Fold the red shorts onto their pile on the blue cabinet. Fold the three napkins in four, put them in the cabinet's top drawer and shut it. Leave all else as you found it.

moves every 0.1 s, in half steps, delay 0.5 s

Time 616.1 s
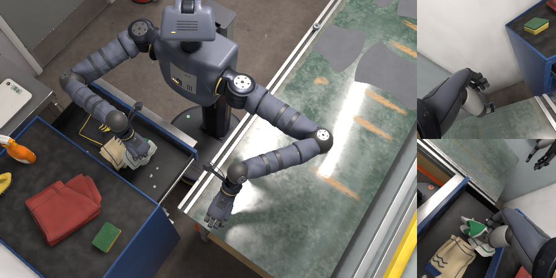C568 R421837383471594518576534445000t515545622i518561625m504558625r487553622l472555609e360803438 L496832315488599496545509589041t515481624i521426626m504425625r487425622l473423609e588792369

hold
hold
R500500500
hold
hold
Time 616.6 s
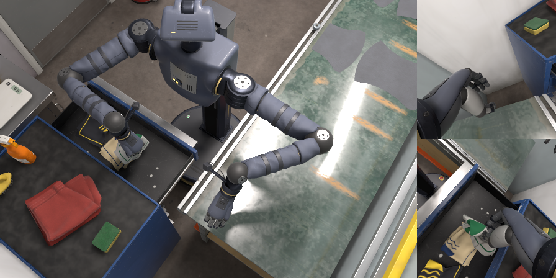C568 R414840388462588527572547449000t515545622i518561625m504558625r487553622l472555609e359802440 L496831315488599496545509589041t515481624i521426626m504425625r487425622l473423609e588792369

hold
hold
hold
hold
hold
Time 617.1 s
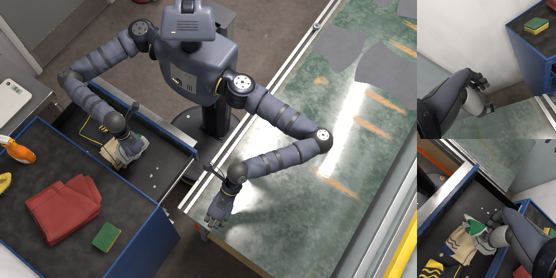C568 R414840388462588527572547449000t515545622i518561625m504558625r487553622l472555609e359802440 L496832315488599496545509589041t515481624i521426626m504425625r487425622l473423609e588792369

hold
hold
hold
hold
hold
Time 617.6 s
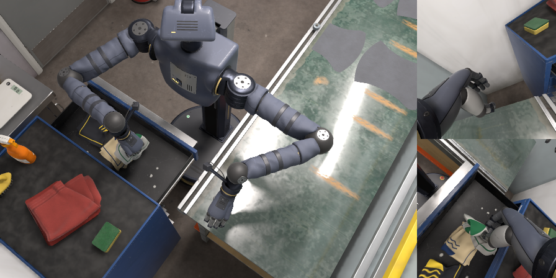C568 R414840388462588527572547449000t515545622i518561625m504558625r487553622l472555609e359802440 L496831315488599496545509589041t515481624i521426626m504425625r487425622l473423609e588792369

hold
hold
hold
hold
hold
